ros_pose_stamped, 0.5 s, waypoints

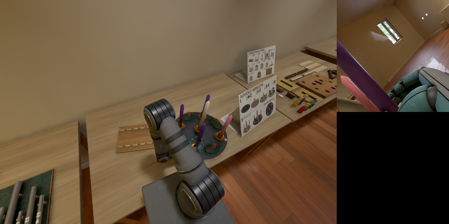R 287 -161 142, 51 -86 0, -86 -51 2, 16, tips 12 26 104, 17 54 105, 4 54 105. Base. Head -22 48. Camera 13 129 765, 62 -25 -74, -37 -93 0
pose: {position: {x: 0.2870, y: -0.1610, z: 0.1418}, orientation: {x: 0.617, y: -0.346, z: 0.610, w: 0.355}}
gripper: {position: 0.0159}
thumb: {thumb_x: 0.0124, thumb_y: 0.0258, thumb_z: 0.1038}
index: {index_x: 0.0168, index_y: 0.0543, index_z: 0.1045}
middle: {middle_x: 0.0036, middle_y: 0.0543, middle_z: 0.1046}
base: {forward: 0.0000, left: 0.0000, turn_left: 0.000}
head: {pan: -0.383, tilt: 0.837}

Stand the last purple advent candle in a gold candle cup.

pose: {position: {x: 0.2876, y: -0.1609, z: 0.1267}, orientation: {x: 0.620, y: -0.346, z: 0.608, w: 0.356}}
gripper: {position: 0.0013}
thumb: {thumb_x: 0.0133, thumb_y: 0.0427, thumb_z: 0.0978}
index: {index_x: 0.0167, index_y: 0.0431, index_z: 0.1008}
middle: {middle_x: 0.0038, middle_y: 0.0473, middle_z: 0.1021}
